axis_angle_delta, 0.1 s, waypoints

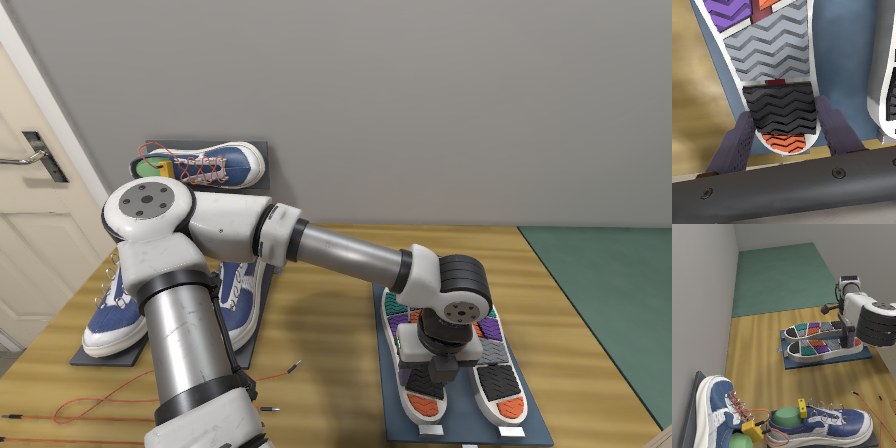R 405 -264 858, 0 0 -100, -37 -93 0, 59. Base. Camera 249 -35 1366, 72 -32 -62, -40 -91 0

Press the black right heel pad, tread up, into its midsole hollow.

position: 0.0 0.1 -1.4; rotation: -0.03 0.21 -0.98 0.6; gripper: 5.0
base: 0.0 0.1 0.0
